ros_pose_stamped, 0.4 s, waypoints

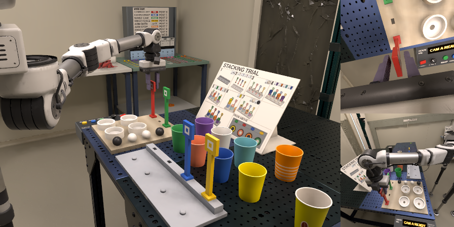R 761 445 165, 0 0 -100, -100 0 0, 30. Base. Camera 214 -676 492, 47 81 -35, 87 -49 1
pose: {position: {x: 0.7610, y: 0.4448, z: 0.1651}, orientation: {x: 0.709, y: -0.705, z: -0.001, w: 0.000}}
gripper: {position: 0.0302}
base: {forward: 0.0000, left: 0.0000, turn_left: 0.000}

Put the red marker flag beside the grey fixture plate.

pose: {position: {x: 0.7613, y: 0.4447, z: 0.1654}, orientation: {x: 0.711, y: -0.703, z: 0.001, w: 0.001}}
gripper: {position: 0.0002}
